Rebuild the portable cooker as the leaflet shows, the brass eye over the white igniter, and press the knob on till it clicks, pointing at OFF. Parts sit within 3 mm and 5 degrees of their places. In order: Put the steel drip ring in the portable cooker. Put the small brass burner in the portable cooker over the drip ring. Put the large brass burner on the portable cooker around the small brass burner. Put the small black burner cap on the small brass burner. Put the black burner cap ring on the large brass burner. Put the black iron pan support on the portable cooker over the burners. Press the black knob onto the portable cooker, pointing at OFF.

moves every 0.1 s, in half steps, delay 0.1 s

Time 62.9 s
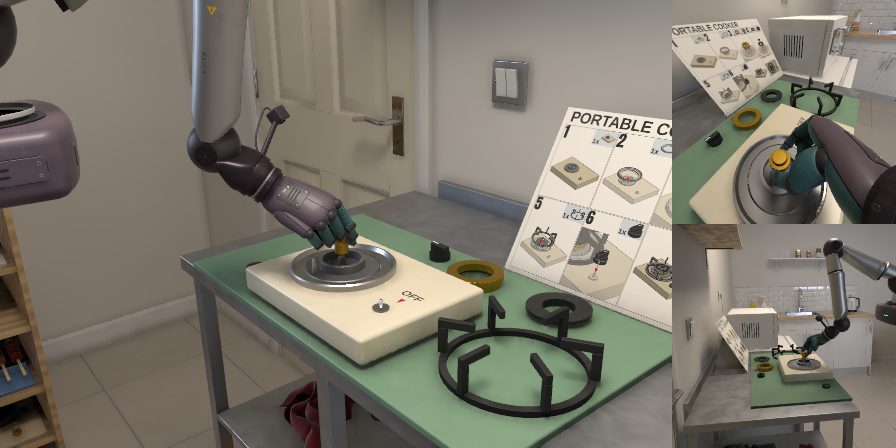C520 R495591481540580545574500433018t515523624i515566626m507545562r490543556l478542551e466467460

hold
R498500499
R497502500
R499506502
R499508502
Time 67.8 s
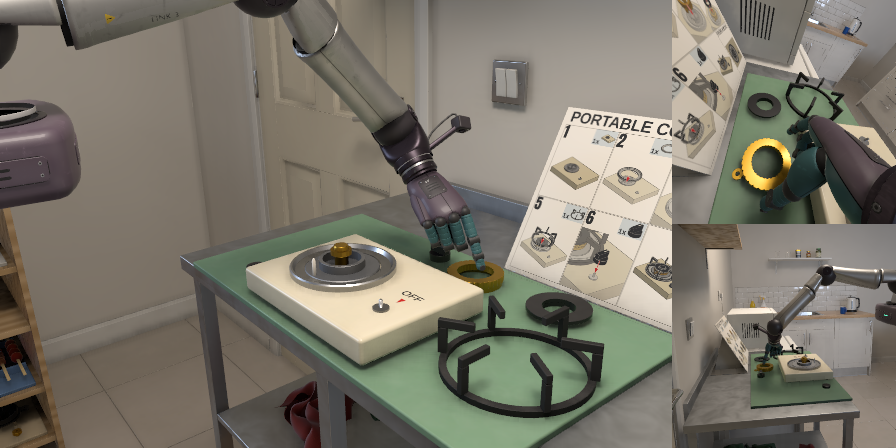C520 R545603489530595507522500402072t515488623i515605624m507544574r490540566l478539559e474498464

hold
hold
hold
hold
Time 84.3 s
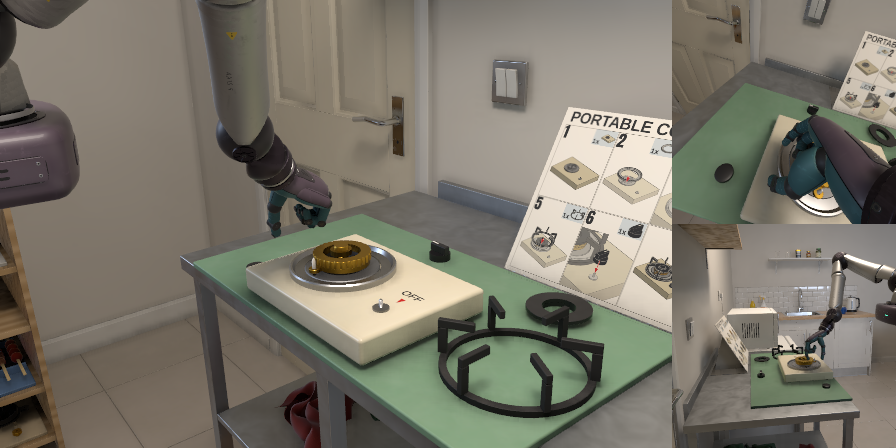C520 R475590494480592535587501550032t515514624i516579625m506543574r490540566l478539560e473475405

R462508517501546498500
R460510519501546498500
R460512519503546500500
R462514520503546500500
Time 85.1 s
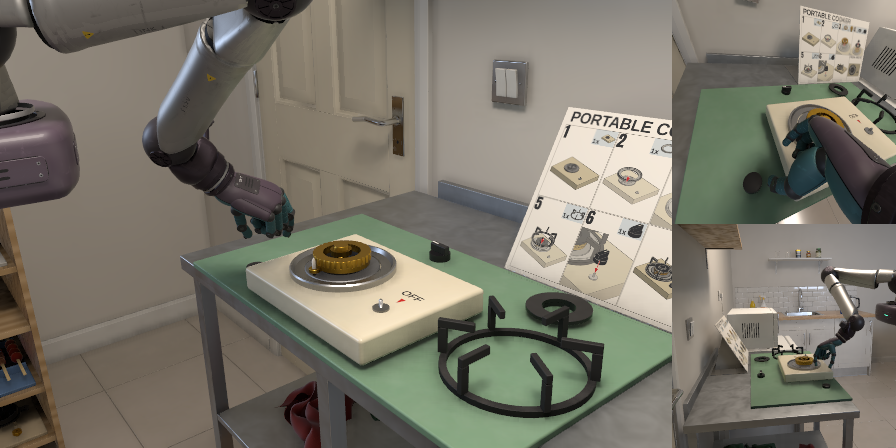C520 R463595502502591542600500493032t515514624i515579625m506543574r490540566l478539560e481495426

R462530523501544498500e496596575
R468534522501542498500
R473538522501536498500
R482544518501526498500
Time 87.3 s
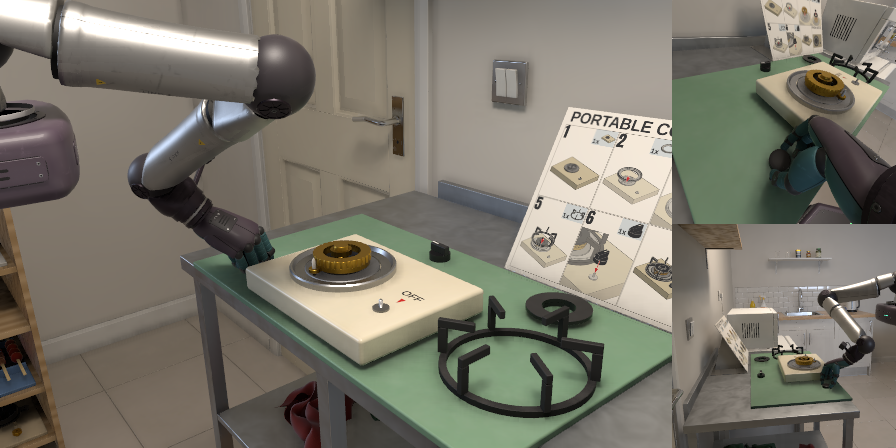C520 R456613510518590539591500458020t515522624i515570625m506543574r490540566l478539560e477525448

R500500497t500506499i501494499m500500497
Rt500505500i500496500m500500497r500500497l501500497
Rm500500497r500500497l500500497
Rt500505499m500500497
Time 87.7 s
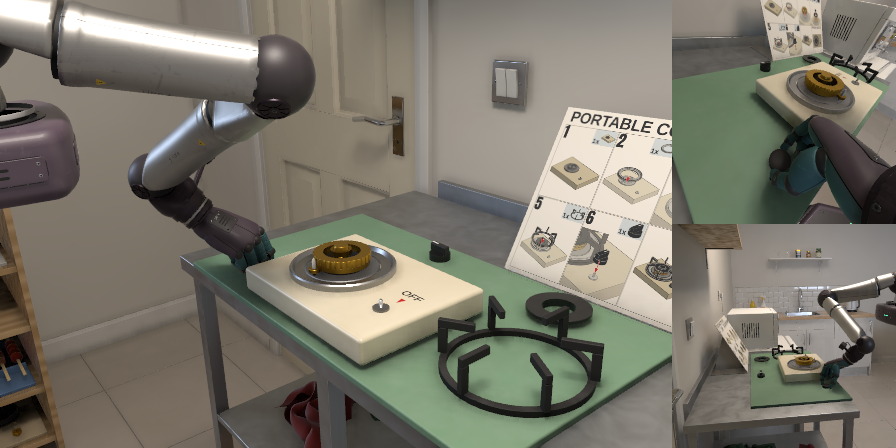C520 R456613510518590539591500458019t516522624i515569626m506543570r490540563l479539556e477525448

R501502498t500506499i501494499m500500497r500501498l500501498
Rt500507498i501493498m500500497r500501498
Rt500509498i501492498m500500497r500501498l500501498
Rt500510498i501491498r500501497
Rt500511498i501491498m500501498l500501498
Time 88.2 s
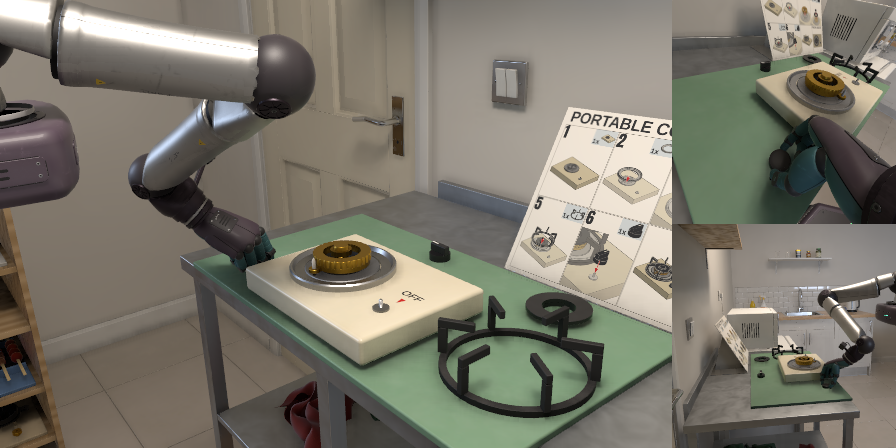C520 R457613510518590539591500458019t516522624i515568625m506543566r490541559l479540553e477525448

Ri501490498m500501498
R500492497t500510498i501492498r499501498l500501499
R500478497t500509498l500501499
R505458494501502498500t501507499i501494499e507480485
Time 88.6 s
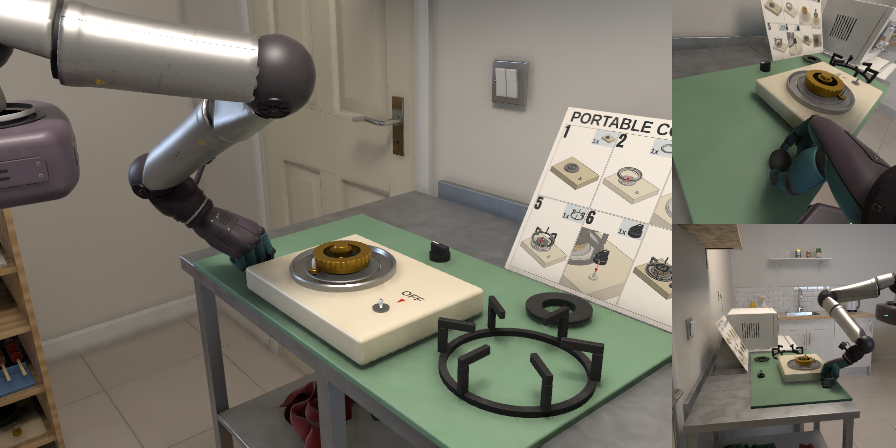C520 R457613510518590539591500458019t515523624i515568625m506544564r490542557l478541551e477525448

R512440489t500504500i500497500m500500501r500500501l500500501e512468474
R527426478500506500500m500500502r500500502l501499502
R547418464500510500500m500500503r500499503l501499503
R566418451500516500500t501504499i501496499l501499502
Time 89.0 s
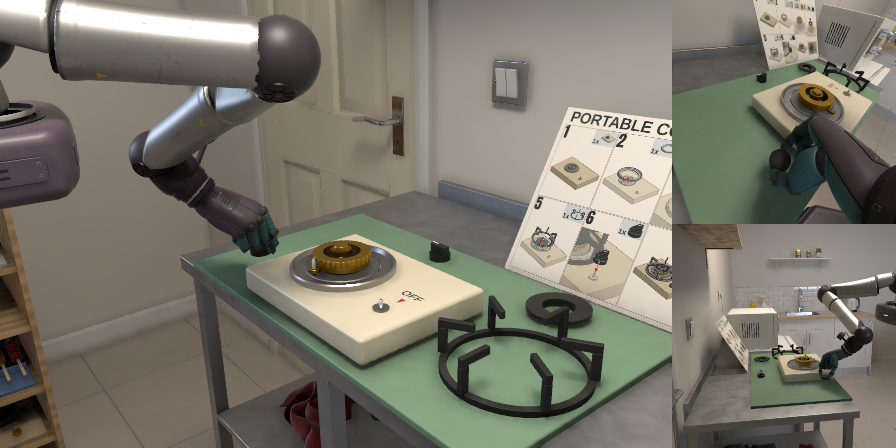C520 R460602507519590539590500456020t515522624i515570626m506544565r490542558l478541552e479519444

R579426438500518500500e512430405
R587438432500520500500m500500502r500500501e506438397
R595448429500522500500
R595462429501522498500
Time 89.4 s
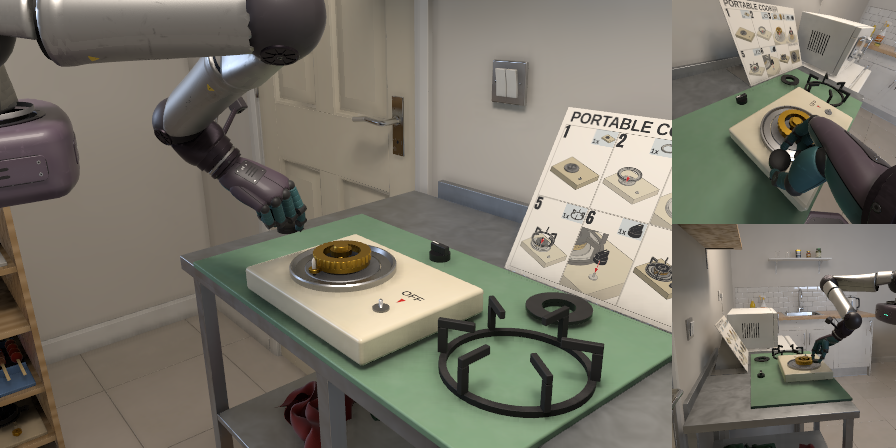C520 R475589496523590536584500446020t516522624i515570625m506544567r490541560l479540554e482507428

R593472432501522498500e488460416
R578490440500518500500e488476431
R562508453500514500500e490494450
R540520468498510499500
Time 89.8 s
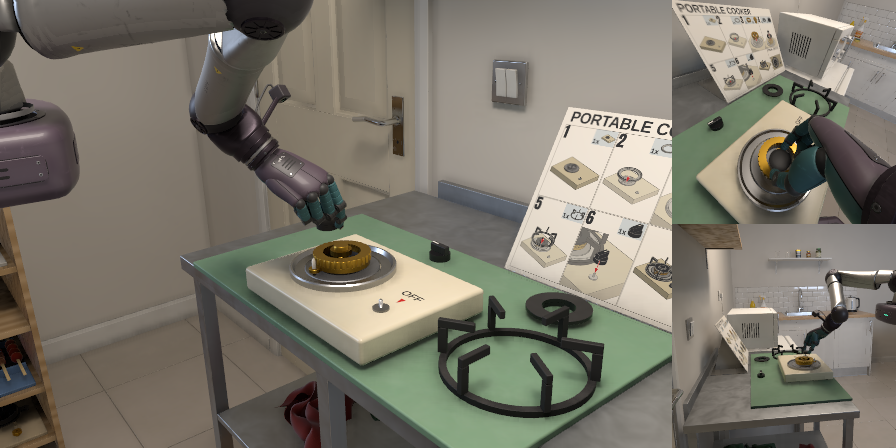C520 R491585485528590533577500436020t516523624i515570625m506544568r490541560l479540554e480499412

R519524484
R504520495
hold
hold
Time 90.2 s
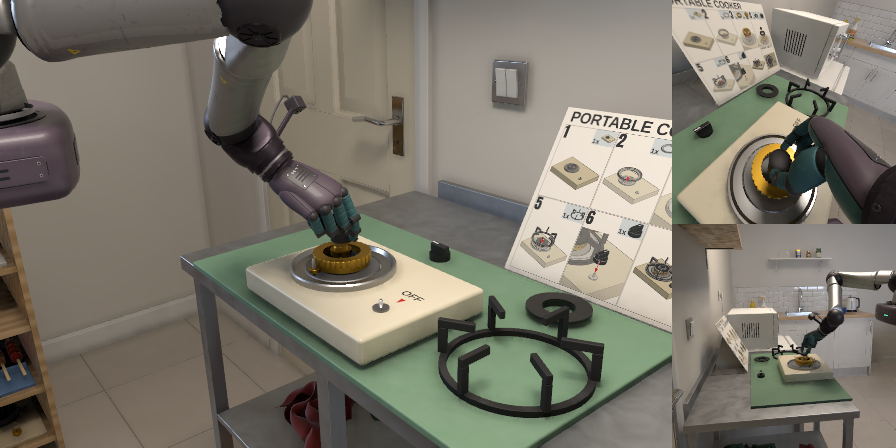C520 R495589482529590532574500433020t516523624i515570625m506544568r490541560l479540554e479500409

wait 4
R497498500
hold
hold
R497498500502500501500
hold
hold
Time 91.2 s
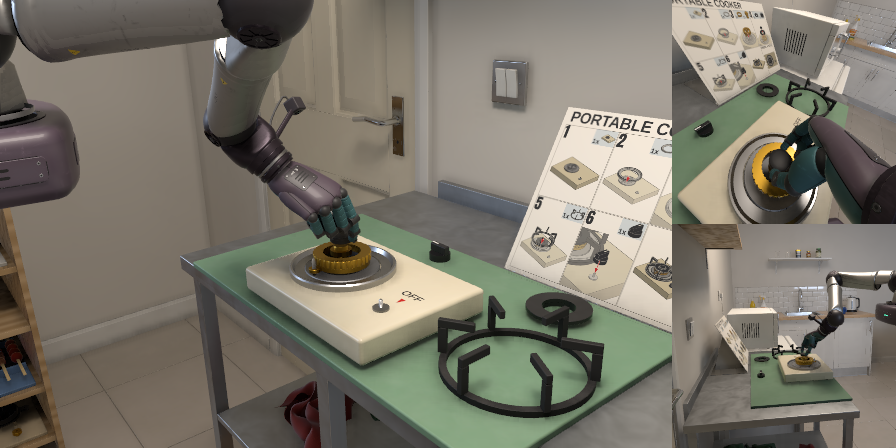C520 R495590482529590532574500433020t516523624i515570625m506544568r490541560l479540554e479501410

R498502499
R497504500
R497508500499500502500
R497508500
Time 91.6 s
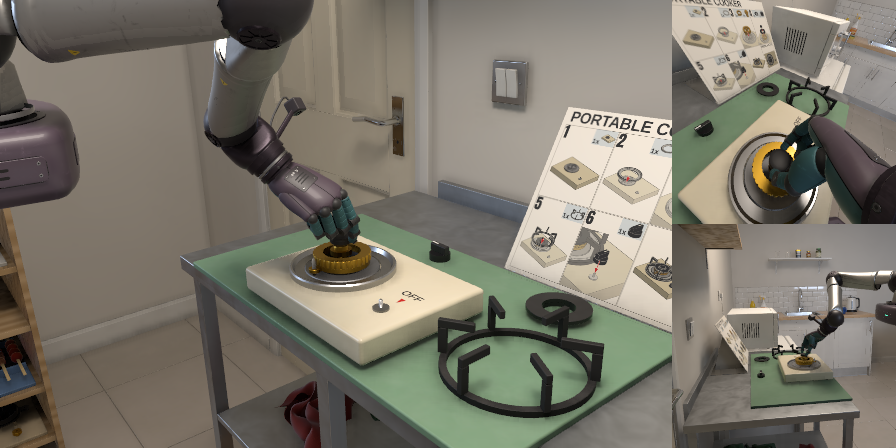C520 R495590482529590532574500433020t516523624i515570625m506544568r490541560l479540554e479501410

R496510499
R496510499
R498510499
R498510499
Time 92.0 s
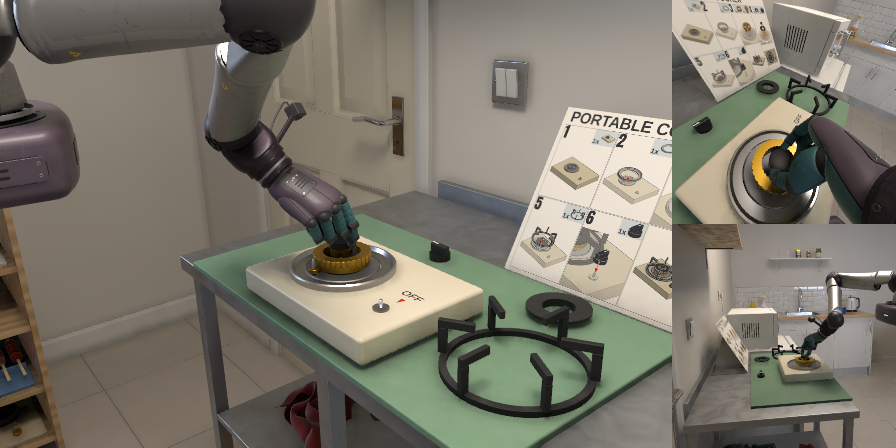C520 R494592482528591532574500433020t516523624i515570625m506544568r490541560l479540554e480502410

hold
R498504499
hold
hold
hold
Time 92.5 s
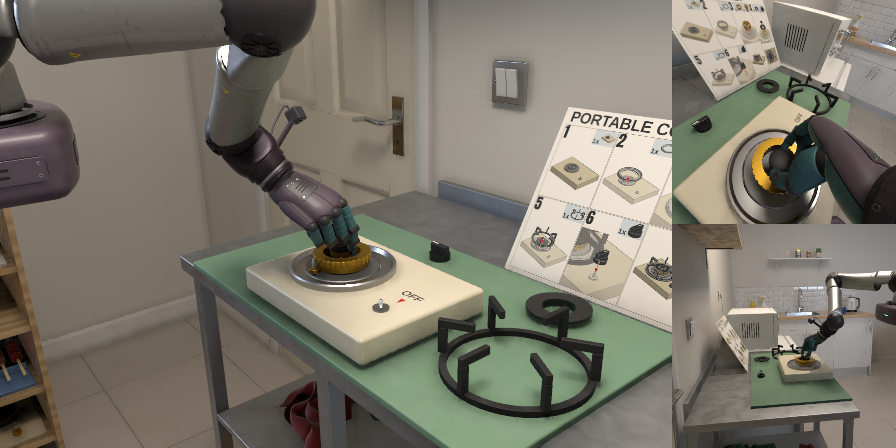C520 R494593482528591532574500433020t516522624i515570626m506544568r490541560l479540554e480503411

R498498499t500502500i500498500
Rt499500500i500500501
Rt500498500i500502500
Rt500496500i500504500
Rt500492500i500509499m500500502r500500502l500500501
Rt500494500m500499504l500500502
Rm500499505r500500503
R500494500l500500502
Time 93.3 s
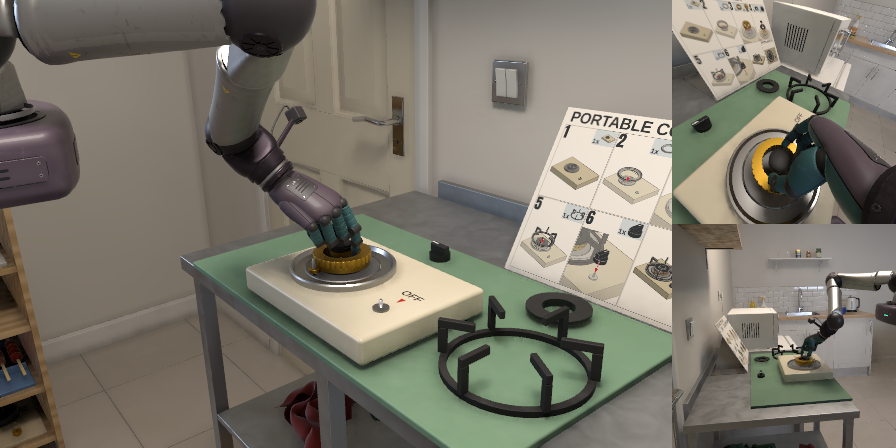C520 R494593482528591532574500433031t516515624i515578625m506544570r490541561l478540555e480503411

R501480498m500500502r500500502
R511464496499498502500t500494500i500505500r500500502l500500502e495478485
R536462489496492505500t499483500i499517500m500500501
R564468481492486506500t500476499i500522499
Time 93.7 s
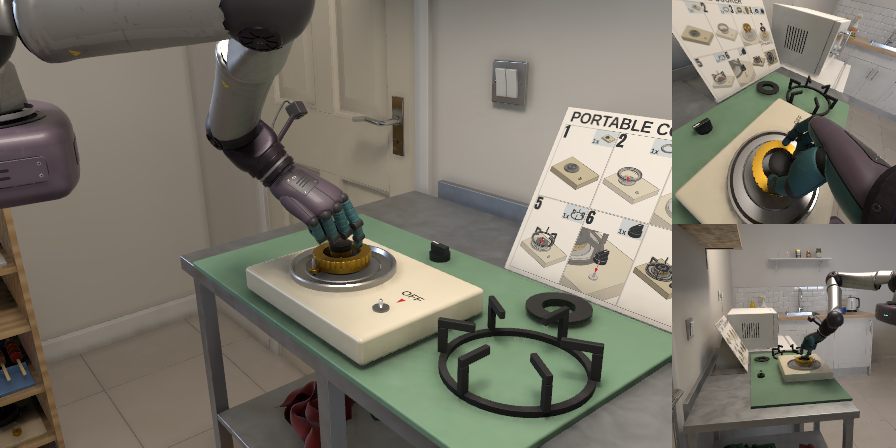C520 R495590482528591532575500433034t516513624i515581625m506543573r490541564l478540557e479501410

R593480474488482508500t500479498i500517499r500499501l500499501
R608490469487478510500i501511498
R617498468485476511500t500496499r500499501e488472474
R619504468484476510500l501500501e493486484
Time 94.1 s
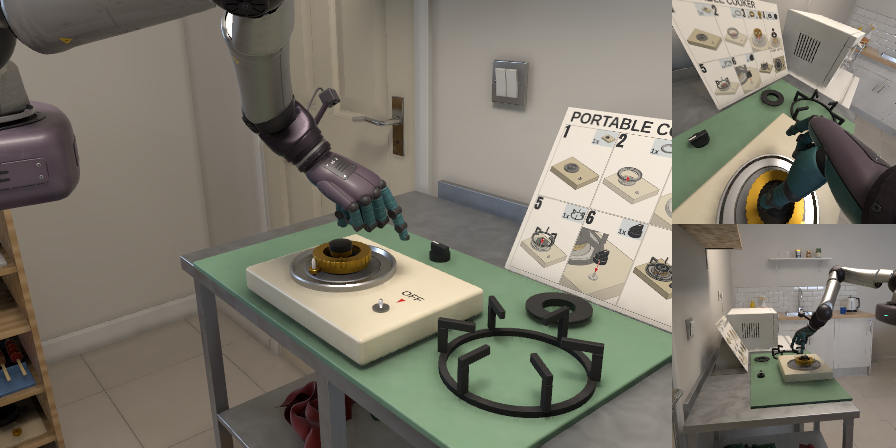C520 R510587478520594528581500441070t515489623i515604624m506543574r490541565l478539559e477492404

R621508466485476508500l501500501
R621514466484476507500
R618516467484476507500
R617520468484476507500e510522522
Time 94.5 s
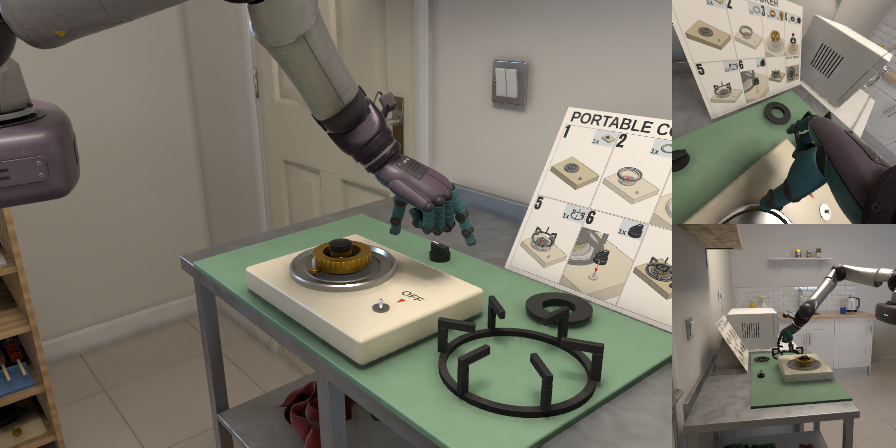C520 R532589472510597520589500454072t515488623i516606623m506543574r490540566l479539560e476490402

R615526470484478507500e512534526
R615530470483478504500e517550536
R611536471483478504500
R606542472483478501500
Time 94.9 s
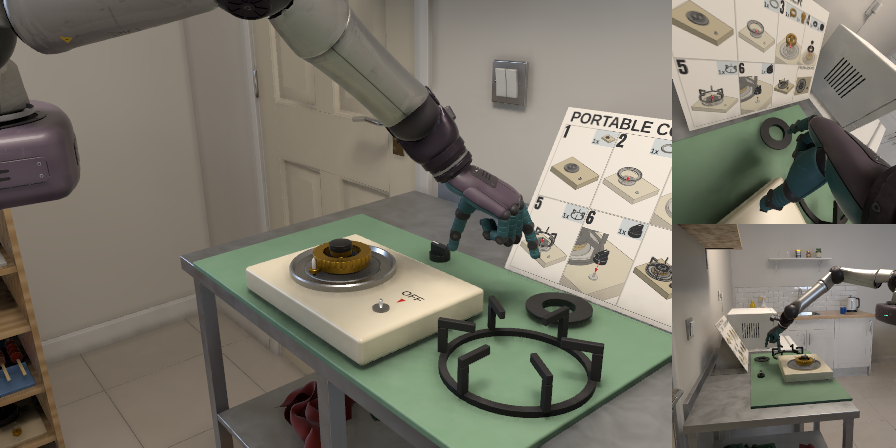C520 R553593465503599511595501468072t515488623i516606623m506543574r490540566l479539560e478495406

R589548476486482501500
R571552482489486501500
R544552488492490501500
R524548494
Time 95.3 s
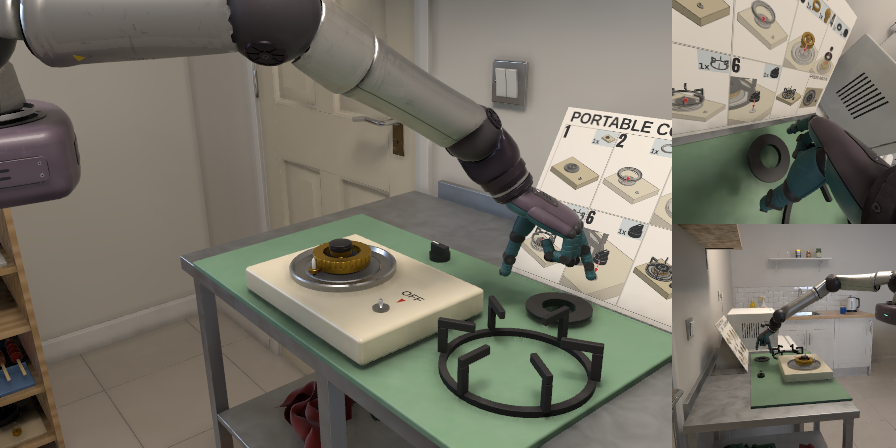C520 R571601460500600502598501480072t515488623i516606623m506543574r490540566l479539560e480507415

R507532498
hold
hold
hold
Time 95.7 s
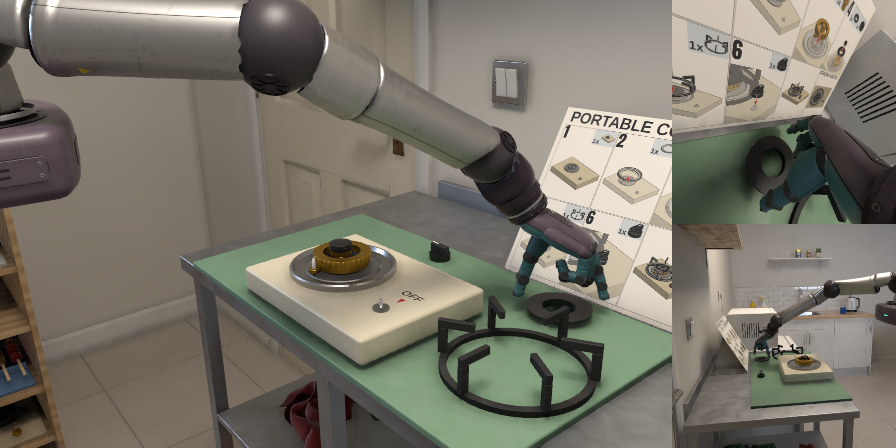C520 R574608459499600500598501482072t515488623i516606623m506543574r490540566l479539560e481513419

hold
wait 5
Ri502500500m499501508
Ri505500501m499508528
Ri507500501m499533546
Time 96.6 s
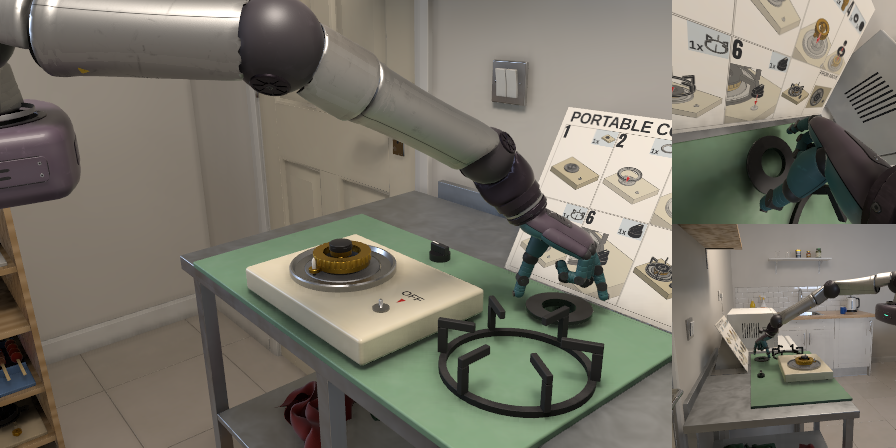C520 R574608459500600500598500482072t515488623i516606623m506543576r490540566l479539560e481514419

Rm501557540
Ri503499500m501548521
Rm501533504
hold
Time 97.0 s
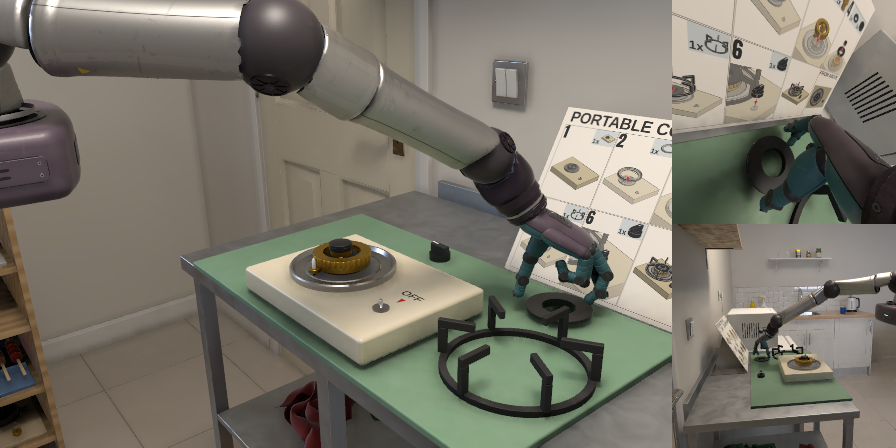C520 R574608459500600500598500482096t515488623i523606624m506593625r490540566l479539560e481514419

Rm500507500
hold
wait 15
R496512502
R496524502
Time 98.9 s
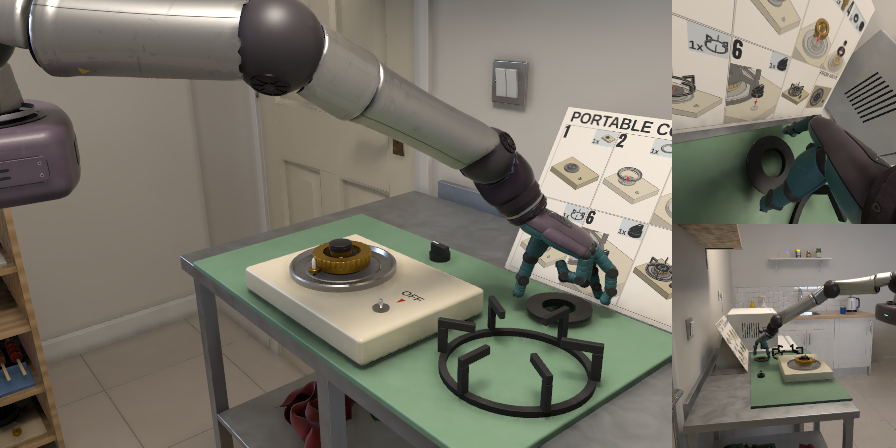C520 R574608459500600500598500482096t515488623i523601626m506606625r490540566l479539560e481514419

R496530502
R496526502
R497516500
hold
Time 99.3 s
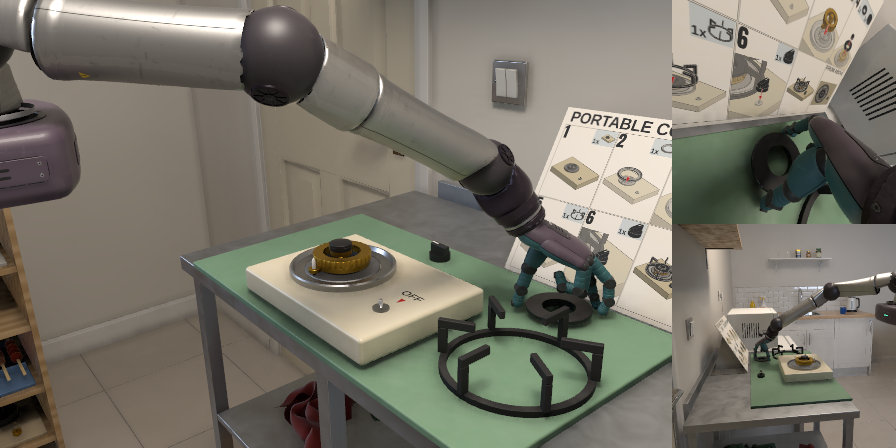C520 R574613460500600500598500482096t515488623i523601626m506606625r490540566l479539560e480517421

hold
Rt500510502i501498500m500495500
Rt500511502i501498500
Ri500503499m500495500
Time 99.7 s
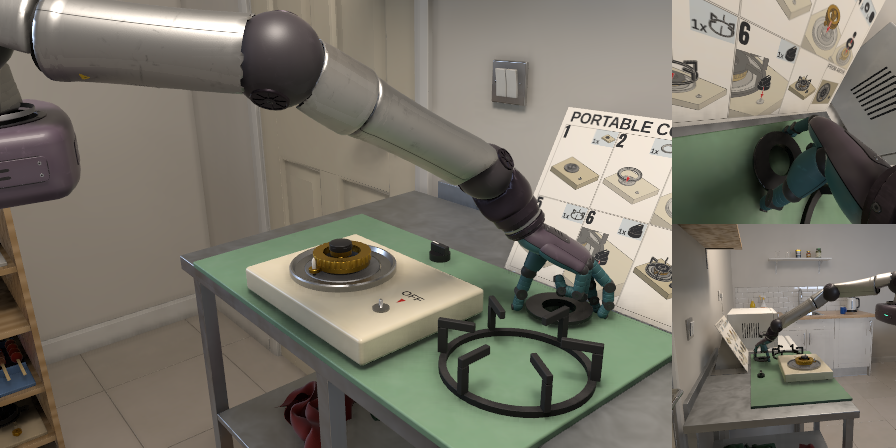C520 R574614460500600500598500482096t515490623i523601626m506606625r490540566l479539560e480518421

Rt500502501m500494501
Ri500504499m500494500
hold
Rt500501500m501500500
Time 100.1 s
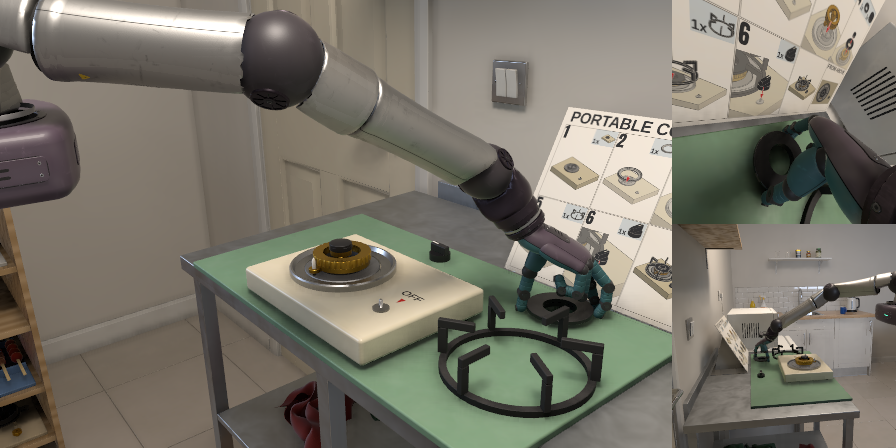C520 R574613460500600500598500482093t515493624i523602626m506600625r490540566l479539560e480518421

Rt500507501i500498500m500498500l500500499
Rt500513502i500495502m500495501r500500497l500500497
Rt500516502i500493502m500492501l501500497
Rm500491501r500500497
R498498499t500514501i500493501m500490500r500500497l501501498
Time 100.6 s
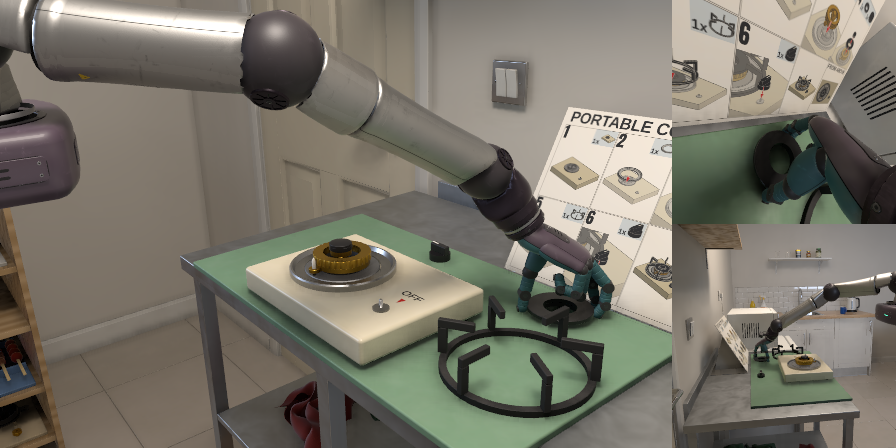C520 R574614460500600500598500482089t515496625i524601626m506600625r490540564l479539557e480518421

Rl500500498
R497496500i499494501r500500497l500500498
R496492499i499496501r500500497l500500498
R496484499
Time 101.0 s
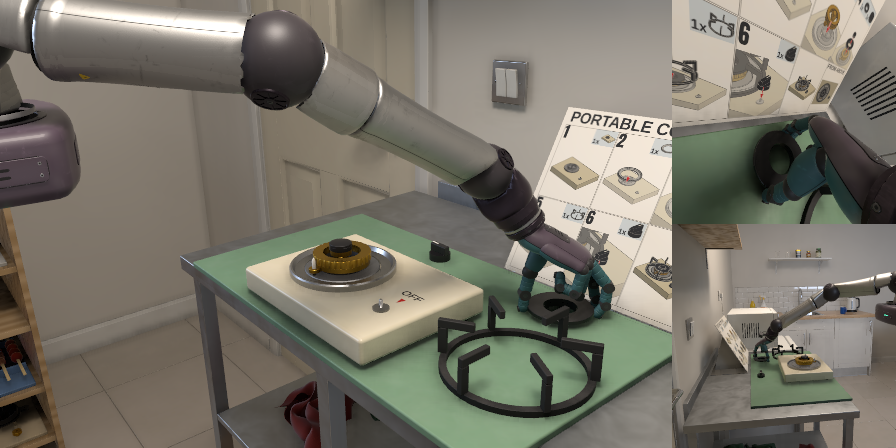C520 R574614460500600500598500482088t515496624i524599626m506599625r490540561l479540555e480518421

R493474499r500501497l500501498
R483462504500498500500
R468450510
R444444516500496500500r500501499l500501499
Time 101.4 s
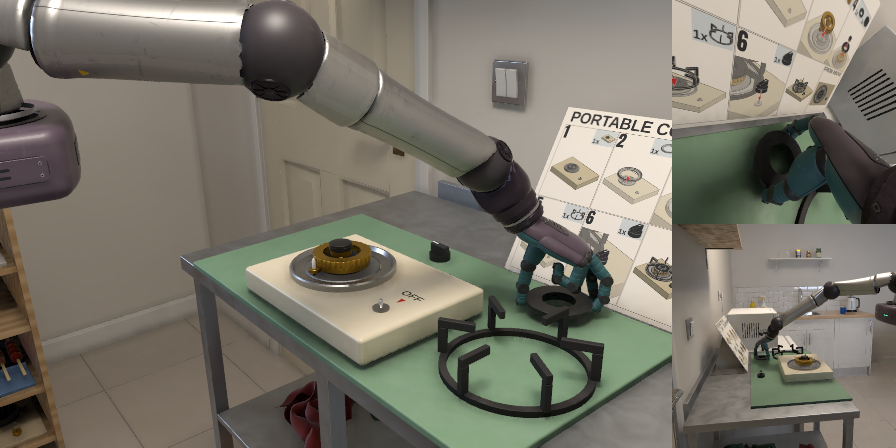C520 R573610460500600500598500482088t516496625i523600626m506599625r490541557l478541552e481514419

R422442520500496500500e495426459
R403444525500496500500e493428459
R390448530500494500500t499514502r499501499l500500499e488432461
R383452532500494500500
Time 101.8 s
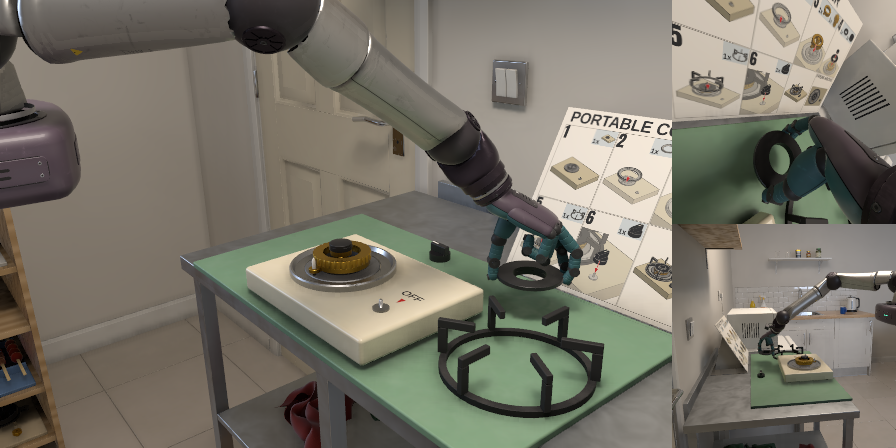C520 R561600464500600500599500484088t516496625i523600626m506599625r490541557l478542552e480501412

R379458534499494502500
R378462535500494503500
R378466535500494503500
R378470535500492503500e490462494
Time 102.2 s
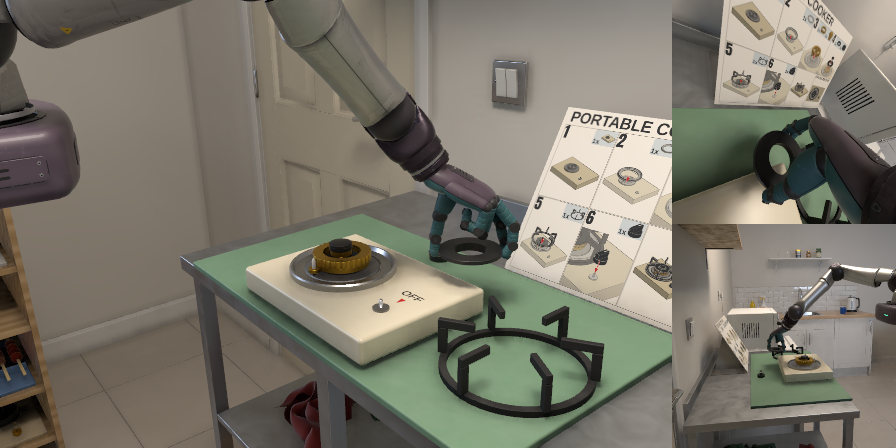C520 R539592470501600500599499488088t515496625i523600626m506599625r490542556l478541551e477489407

R375474535500492500500e493472499
R375478535500492500500e495476506
R376482534500494500500e498482514
R385490533499494502500e503492521
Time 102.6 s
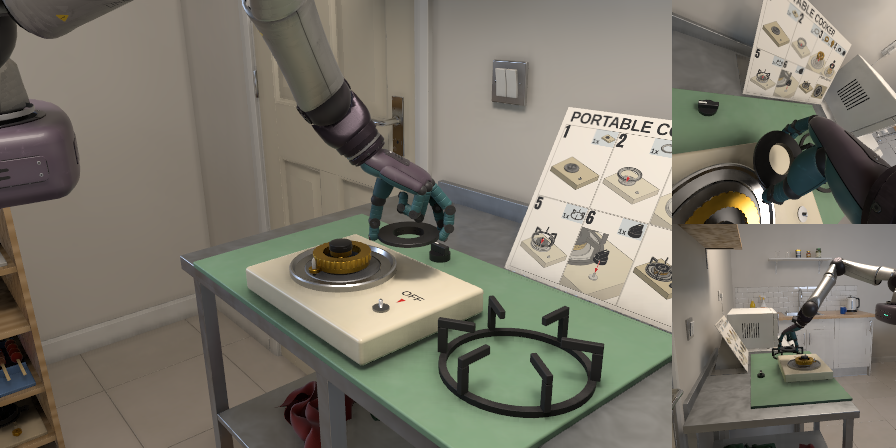C520 R517587476501600500600499493088t515496625i523600626m506599625r490542556l478541551e475482406

R395498531500494503500e506504524
R418512525
R442526516
R467530508500498500500
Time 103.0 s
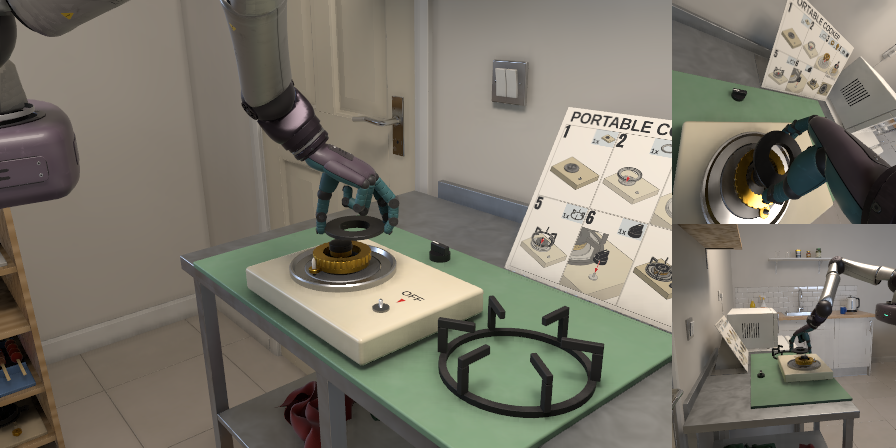C520 R498587482500600500600500496088t515496625i523600626m506599625r490542556l478541551e476482410

R486524501
R496514499
hold
R498500499
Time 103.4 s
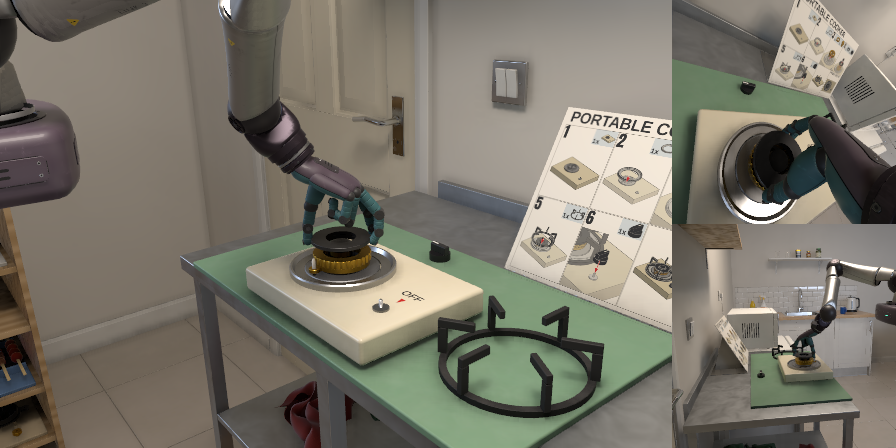C520 R494592483500600500600500497088t515496625i523600626m506599625r490542556l478541551e478486413

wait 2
R498498499499500502500
R500500497
R501502498499500502500
R501504498497500503500
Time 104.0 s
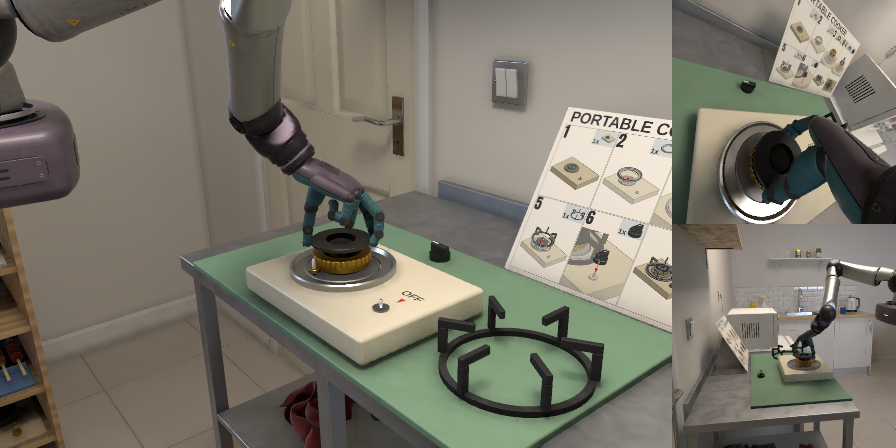C520 R494592483499600500600501497088t515496625i523600626m506599625r490542556l478541551e478486413

R498504499
R498506499
R498508499
R498510499
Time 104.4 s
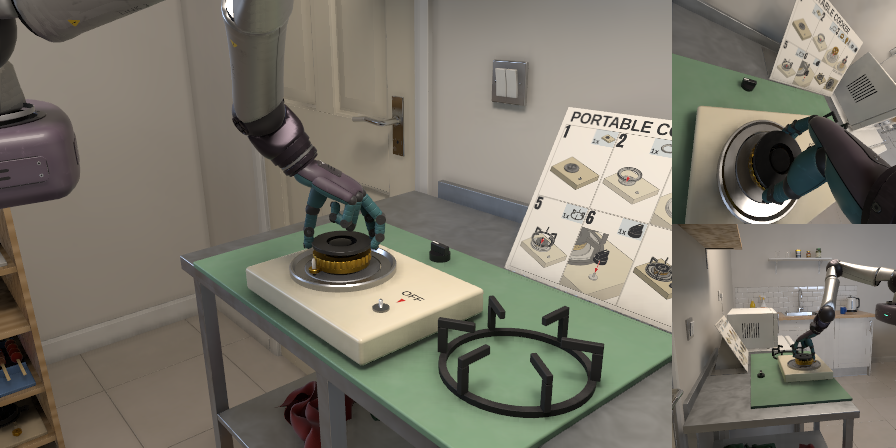C520 R495593483498600498600502497088t515496625i523600626m506599625r490542556l478541551e478486413

R498510499
R498508499
R498506499
hold
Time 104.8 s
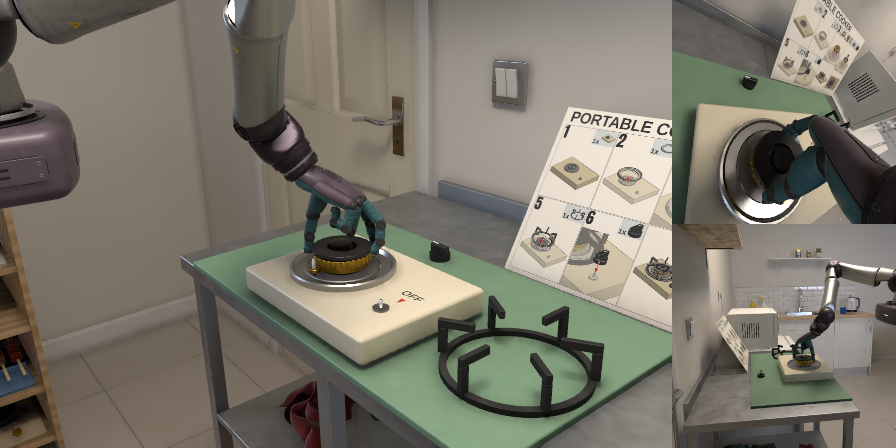C520 R495595483498600498600502497088t515496625i523600626m506599625r490542556l478541551e478488414

hold
R498500499499500502500
hold
hold
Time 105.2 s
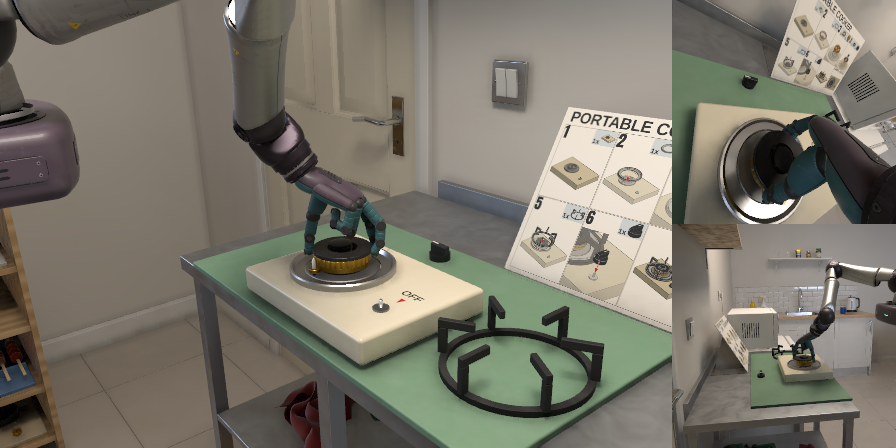C520 R495596483498600498600502497088t515496625i523600626m506599625r490542556l478541551e479488414

R498500499500500500500
Rt500507501i500498501m500495501
Rt500501500i500501500m500500501
Rt500498500i500502500m500502500
Rt500496500i500503499m500504500
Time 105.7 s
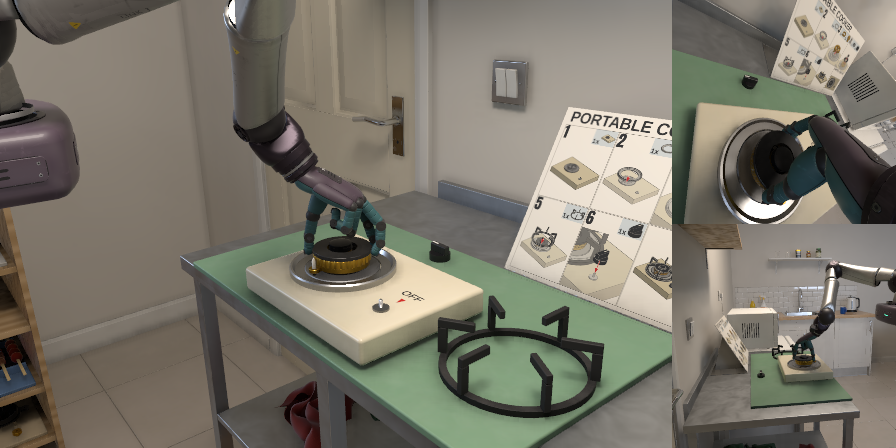C520 R495596483498600498600502497091t515495624i523602626m506600626r490542556l478541551e479488414

Rt500494499m500507500r500499502l500499501
Rt500495499i500503499r500498506l501497503
R498488499m500503500r500499505l501498505
R498472499e495484490
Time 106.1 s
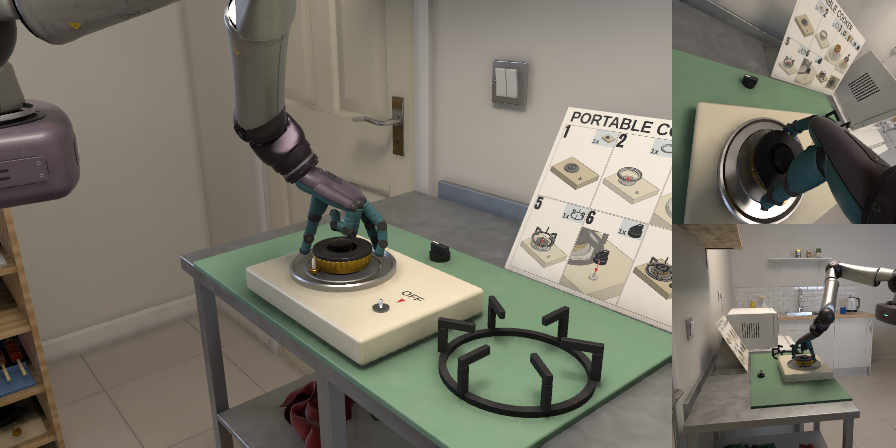C520 R495596483498600498600502497096t515489623i524605625m506607626r490540560l478539553e479488414

R498458499r500500502e492474488
R498454499r500500502l500500502e491470489
R498462499e491474495
R497478500r500500502
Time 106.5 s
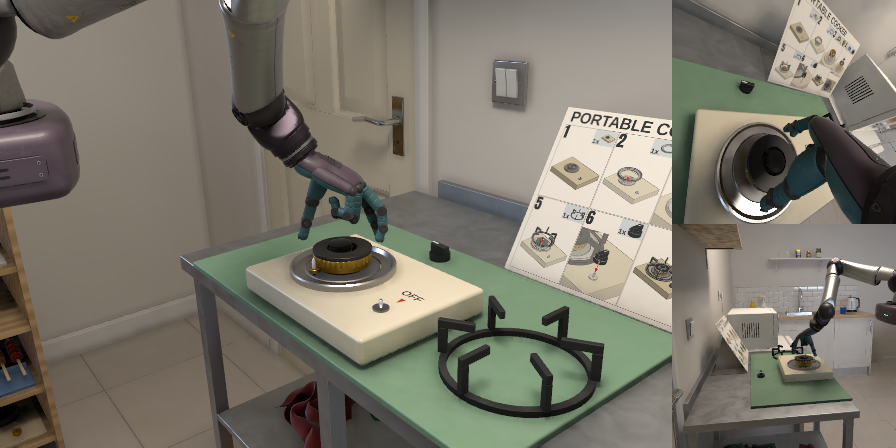C520 R495589483498600498600502497096t515488623i524606624m506607626r490541563l478539557e477484413

Rr500500502l501500502
Rr500500502
Rr500500502
Rl500500501
Rm500498500
Ri498500500m499482499
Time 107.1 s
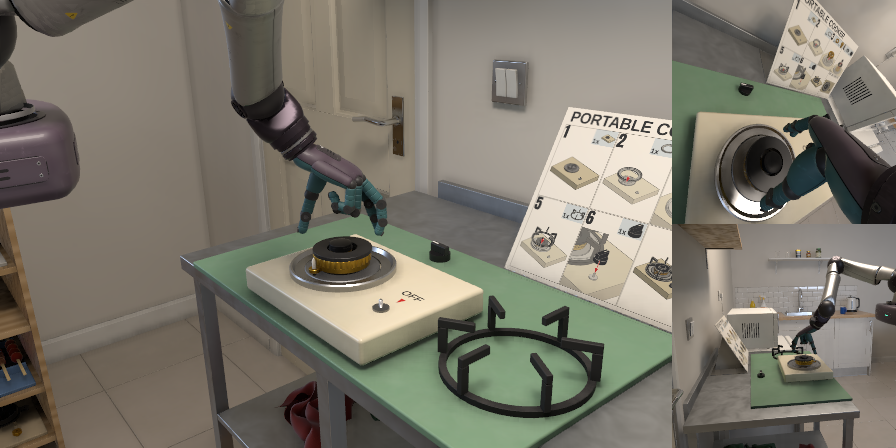C520 R495587483498600498600502497096t515488623i524606624m506607626r490541566l479539559e477482412

Ri494500500m499456487
Ri493500499m500444463
Ri494500499m501460455
Rm501481468
